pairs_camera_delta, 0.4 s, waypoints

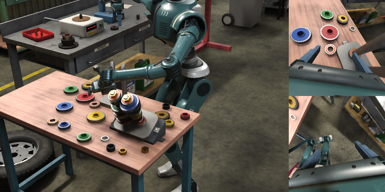R -169 -465 2370, 3 88 47, -32 -43 84, 110. L -229 -23 1959, -28 31 91, 91 -21 35, 102. Base. Camera 985, -2 -89 -46

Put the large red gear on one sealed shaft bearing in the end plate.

R: position x=+0 y=+0 z=+0 | L: position x=-88 y=-9 z=+95 rotation rx=-0.2 ry=-4.4 rz=-2.5 grip=+8 | base forward=+0 left=+0 turn_left=+0.0
